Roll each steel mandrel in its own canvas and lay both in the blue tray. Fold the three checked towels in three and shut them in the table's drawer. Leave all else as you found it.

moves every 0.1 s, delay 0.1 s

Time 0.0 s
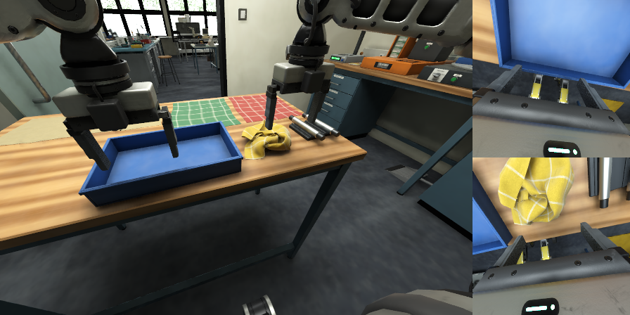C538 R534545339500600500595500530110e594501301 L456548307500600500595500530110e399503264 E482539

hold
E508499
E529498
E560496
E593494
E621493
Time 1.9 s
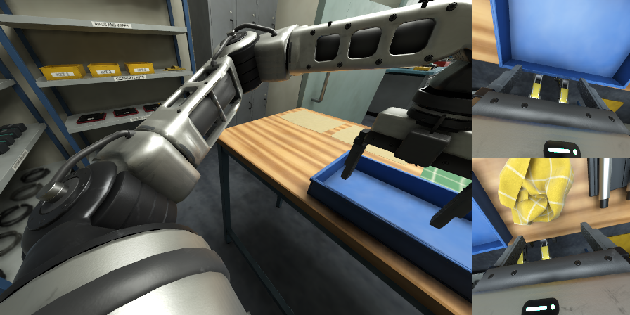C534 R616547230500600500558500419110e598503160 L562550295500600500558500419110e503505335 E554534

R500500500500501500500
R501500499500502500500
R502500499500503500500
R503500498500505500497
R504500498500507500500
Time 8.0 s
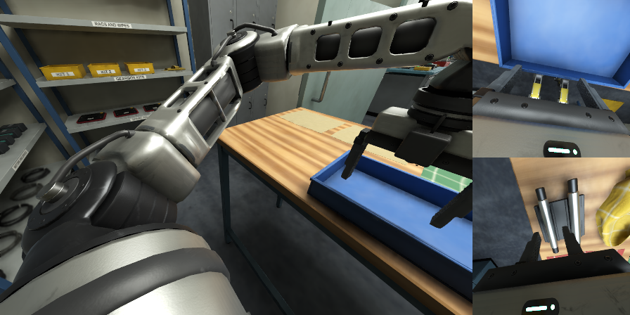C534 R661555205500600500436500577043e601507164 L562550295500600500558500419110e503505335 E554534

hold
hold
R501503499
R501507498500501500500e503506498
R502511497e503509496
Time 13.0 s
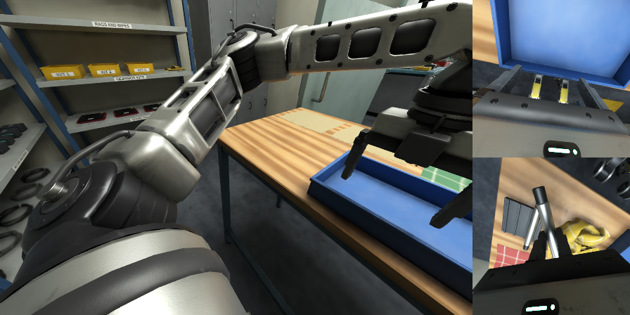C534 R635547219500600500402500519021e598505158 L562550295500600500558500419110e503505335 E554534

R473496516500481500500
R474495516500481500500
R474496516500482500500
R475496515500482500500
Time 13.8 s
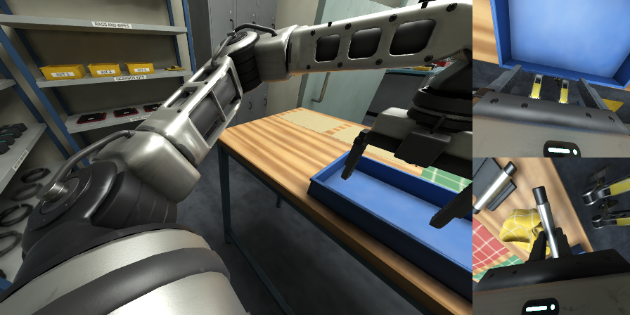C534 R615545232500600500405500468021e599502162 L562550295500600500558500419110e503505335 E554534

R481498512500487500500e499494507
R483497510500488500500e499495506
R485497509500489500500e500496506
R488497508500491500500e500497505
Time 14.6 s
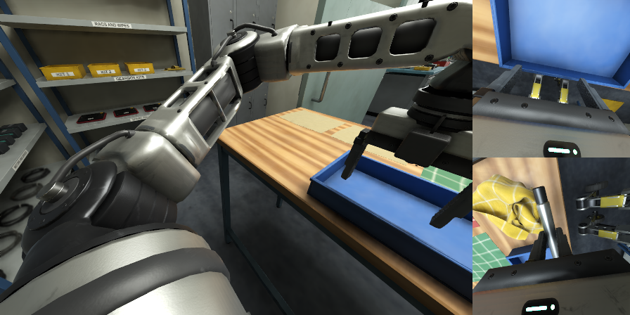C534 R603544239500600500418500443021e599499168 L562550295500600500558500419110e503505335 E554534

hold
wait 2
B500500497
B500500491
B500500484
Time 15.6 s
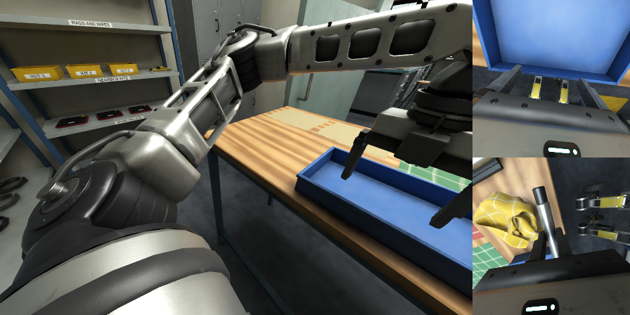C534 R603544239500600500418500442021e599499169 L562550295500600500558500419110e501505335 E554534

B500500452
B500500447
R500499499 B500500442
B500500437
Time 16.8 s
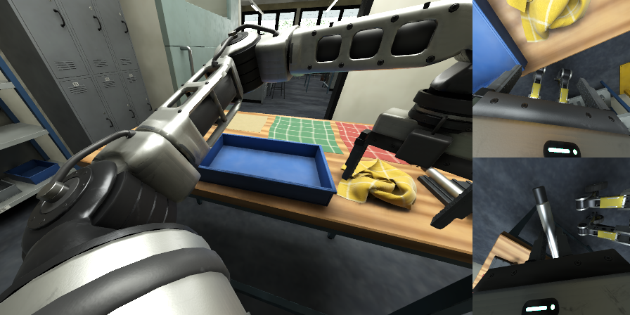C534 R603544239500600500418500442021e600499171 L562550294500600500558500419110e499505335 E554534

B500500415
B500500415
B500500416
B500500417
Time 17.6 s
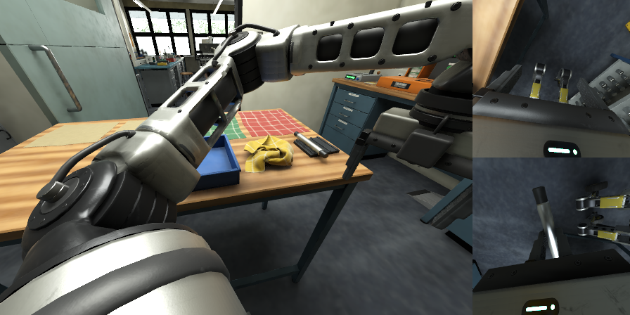C534 R603544239500600500418500442021e600499171 L562550294500600500558500419110e500505335 E554534

B500500431
B500500435
B500500440
B500500445
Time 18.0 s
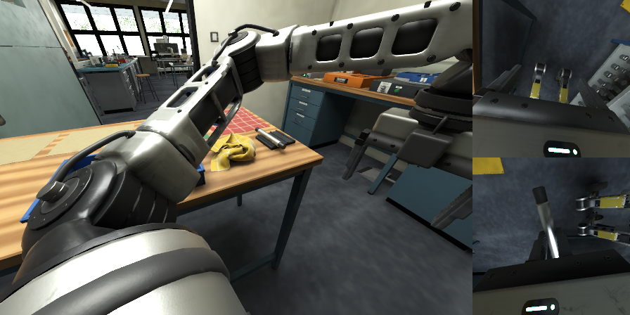C534 R603544239500600500418500442021e600499170 L562550294500600500558500419110e500505335 E554534

B500500450
B500500456
L499500501 B500500462
B500500468
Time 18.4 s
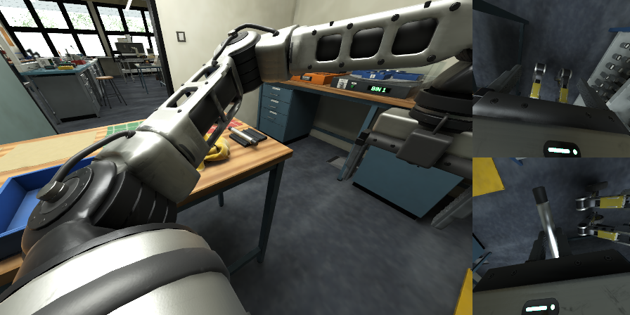C533 R603544239500600500418500442021e599499169 L562550294500600500558500419110e501505335 E554534

R500499501 B500500474
B500500481
B500500488
R500498501 B500500494
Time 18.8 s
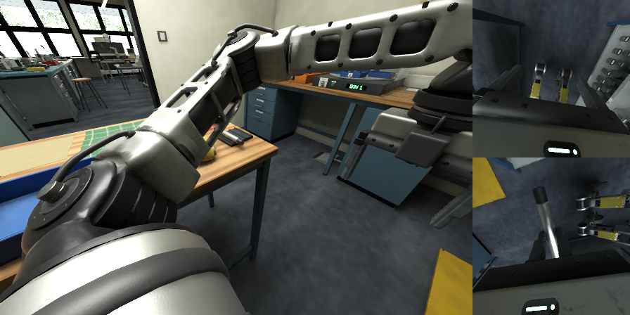C533 R603544239500600500418500442021e599499168 L562550295500600500558500419110e503505335 E554534

hold
hold
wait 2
L498500503500501500500
R499499501 L495500506500503500495
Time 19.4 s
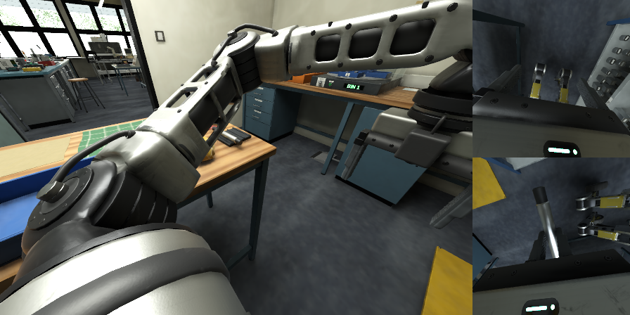C534 R603544239500600500418500442021e599499168 L562550295500600500558500419110e503505335 E554534

R498499502 L490499511500506500500
R498498503 L486499516500508500496
R498498503 L482499522500510500500
R497499504 L480499526500512500494
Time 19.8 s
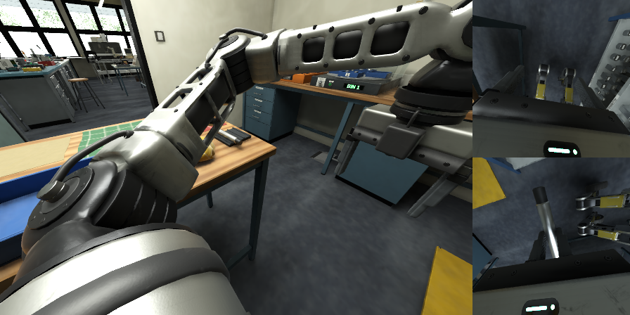C533 R602544240500600500418500442021e599499169 L558550299500600500552500414101e498507338 E554534

R496499504 L477499529500513500500
R496499505 L474499531500515500493
R496499505 L472499533501516500500e465508510
R495499506 L472499535501516500493e464508508
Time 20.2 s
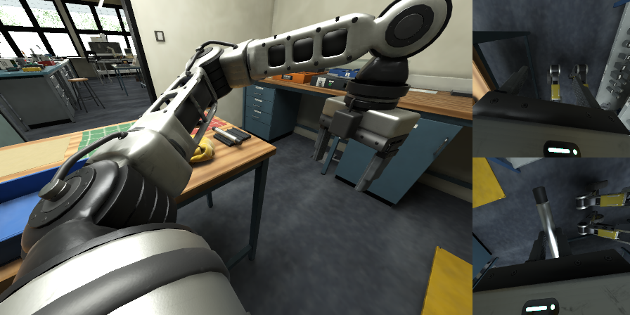C534 R601544242500600500418500442021e599498170 L548549311500600499534499406088e485511343 E554534

R495498506 L471499536500517501500e464511507
R495498506 L471499536500517501494e466512505
R495499506 L472499535500517500500
R494499507 L473499533500517500495
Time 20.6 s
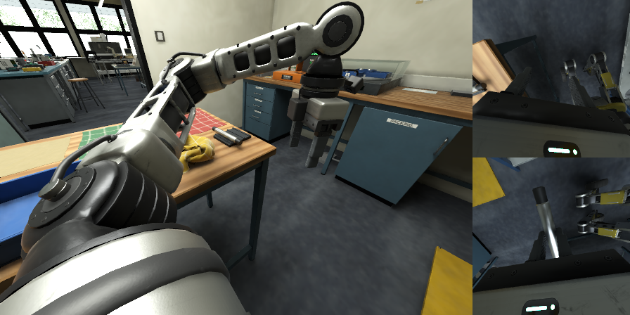C534 R599544244500600500418500442021e599498173 L536549327500600500510500400075e470516346 E554534

R494499507 L475499531501515500500
R494499507 L476500529501514500496
R495499507 L477500528500514501500
R494498508 L478501528500514501495
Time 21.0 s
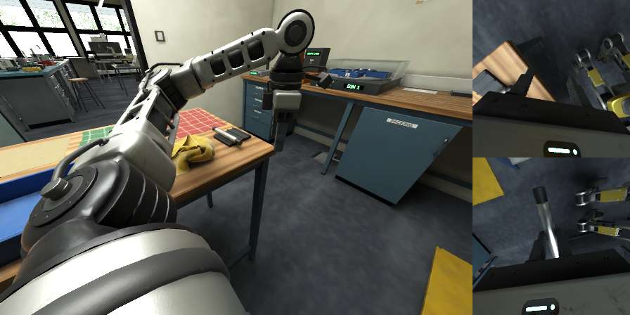C534 R596544247500600500418500442021e599497176 L525549340501600500486500401066e458521346 E554534

R494498508 L477502528501514500500
R495498507 L476503529501515500496
R495499506 L476504530500515500500
R495499506 L476504531500516500495
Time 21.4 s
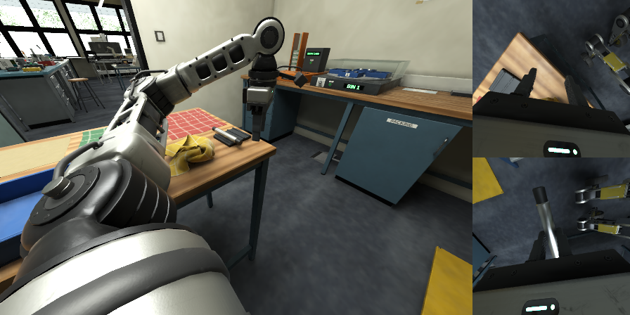C534 R594544251500600500418500442021e598496179 L514550354500600500463500407057e448525345 E554534

R495499506 L476505531500516500500
R495498506 L476505530501515500496
R496499505 L477505528501514501500
R496499505 L478505526500514501497
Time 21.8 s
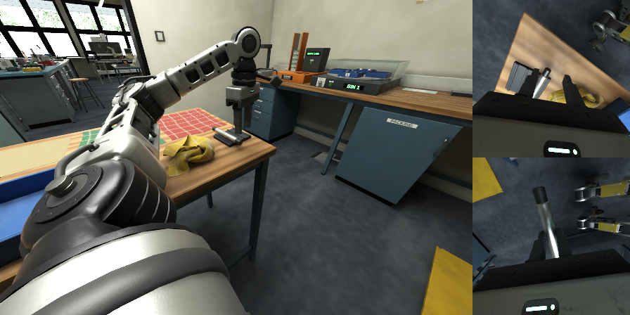C534 R592544253500600500418500442021e598495182 L504552366501600500445500416048e443527343 E554534

R496499505 L481505524500513500500
R497499504 L482505522501511500500
R497498503 L485504519501510500500
R498498502 L488503515500508500497
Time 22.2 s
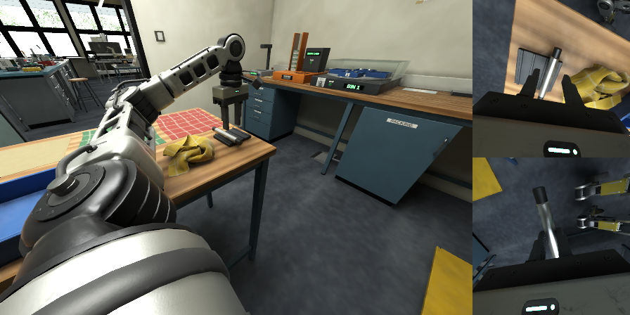C534 R591544255500600500418500442021e598495184 L496554376500600500431500428045e440529342 E554534

R499499502 L492502511500505500500
R499499501 L495501507500503500500
L498500503500502500500
hold
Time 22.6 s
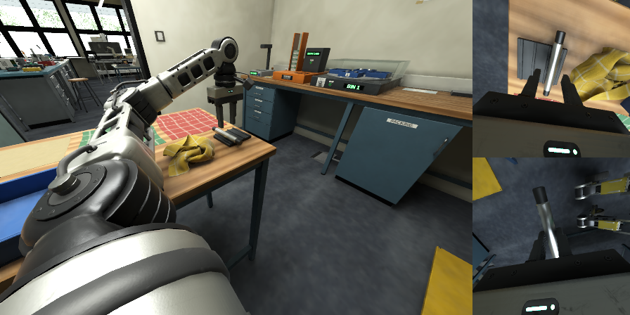C534 R590544256500600500418500442021e598495184 L492555382500600499424500434042e439529342 E554534

L500500500
hold
L499501500
L499503499500499500500
L498507499
L498510499500498500500
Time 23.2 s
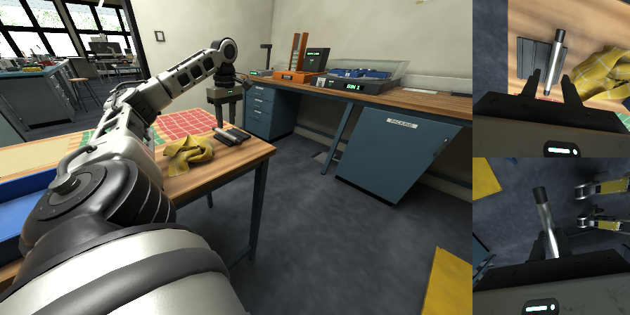C534 R590544256500600500418500442021e598495184 L491556382500600500424500435042e439529342 E554534

L498512499
L499512499
L500512500
L500512500
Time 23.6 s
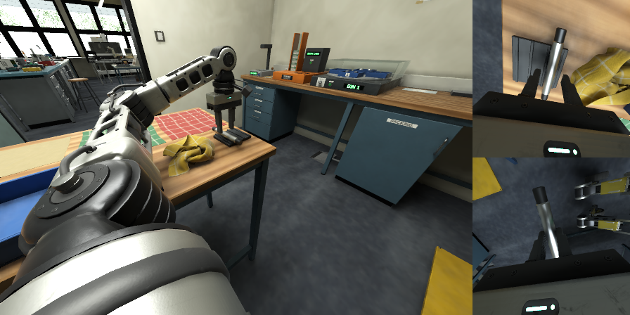C534 R590544256500600500418500442021e598495184 L491561381500600500426500433042e437531341 E554534

L500511500
L500508500
L500506500
hold
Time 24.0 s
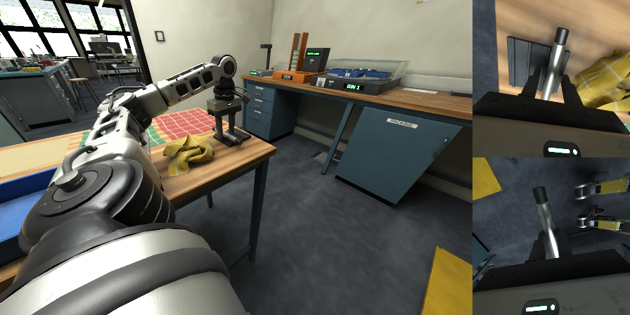C534 R590544256500600500418500442021e598495184 L491565381500600500426500433042e436531340 E554534

hold
L500500500501500500488
hold
hold
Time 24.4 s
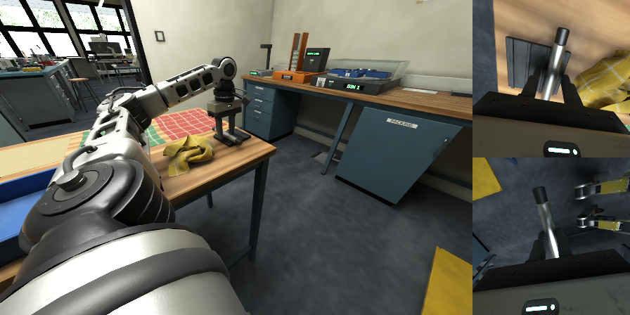C534 R590544256500600500418500442021e598495184 L491566381500600500426500433034e436532340 E554534

hold
L500500500499500500482
hold
L500500500500500500500
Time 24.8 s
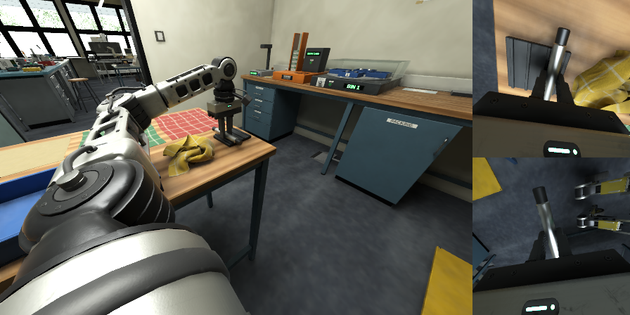C534 R590544256500600500418500442021e598495184 L491566381500600500426500433020e436532340 E554534

hold
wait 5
L500496500
L500493500
L500487499
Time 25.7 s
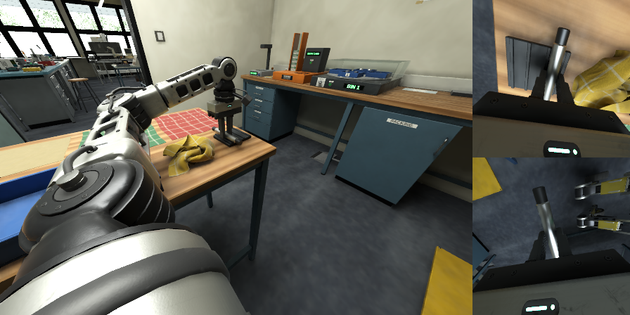C534 R590544256500600500418500442021e598495184 L491566381499600500426500433021e436531340 E554534

L501483499
L501479499
L501479498
L501482498
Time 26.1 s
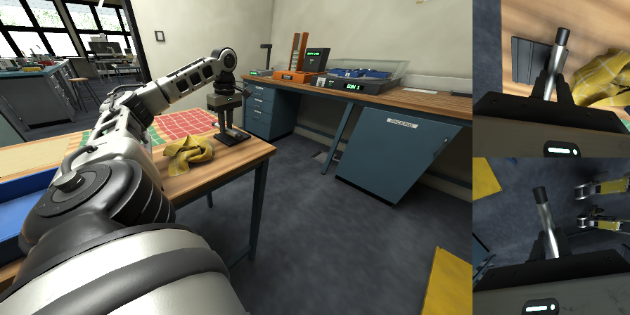C534 R590544256500600500418500442021e598495184 L491558381500600500426500433021e438530341 E554534

L502486498
L504489496e503494500
L506492492
R500499500 L510493487
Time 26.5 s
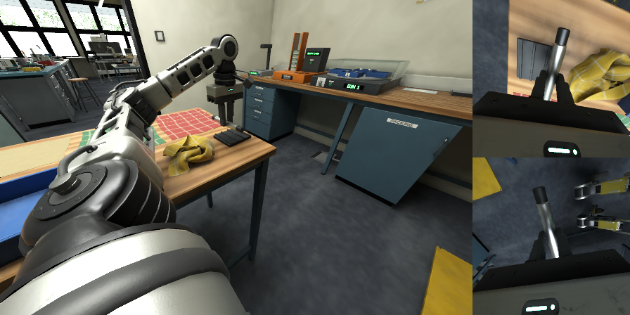C534 R590544256500600500418500442021e598495184 L492553380500600500426500433021e439528342 E554534

L513493483500501500500
L518493478
L522493474500501500500
L525493470e510493503
